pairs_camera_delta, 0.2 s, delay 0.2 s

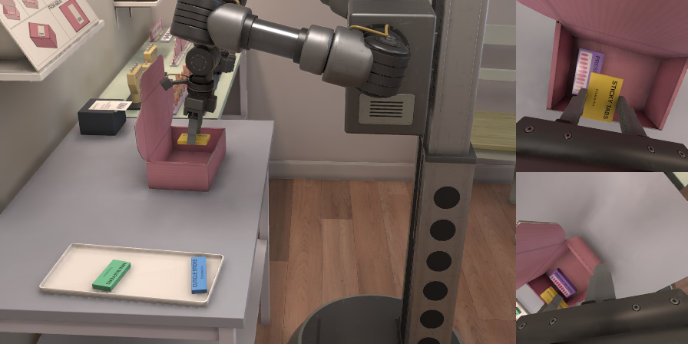R -137 -218 1913, -24 92 30, 56 -12 82, 0. L -164 -95 1748, -15 88 46, 14 -44 89, 49. Base. Camera 798, -2 -90 -44

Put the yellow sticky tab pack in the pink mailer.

R: position x=+0 y=+0 z=+0 | L: position x=+4 y=-11 z=+29 rotation rx=+0.2 ry=+0.0 rz=+0.2 grip=-2 | base forward=+0 left=+0 turn_left=+0.0
